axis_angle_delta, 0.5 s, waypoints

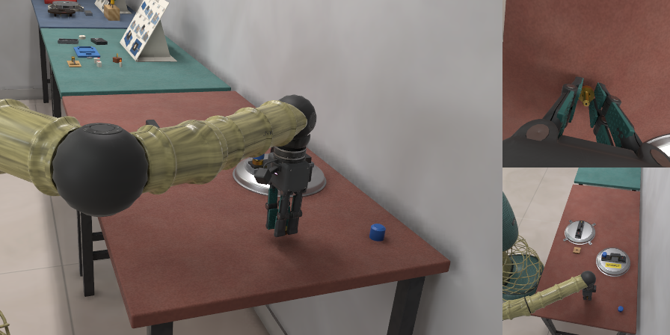R 743 -475 43, 0 0 -100, 5 100 0, 23. Camera 130 -1344 605, 48 79 -39, 87 -49 7

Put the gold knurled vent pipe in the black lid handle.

position: -2.0 18.2 7.7; rotation: 0.01 0.00 1.00 16.5; gripper: 0.1
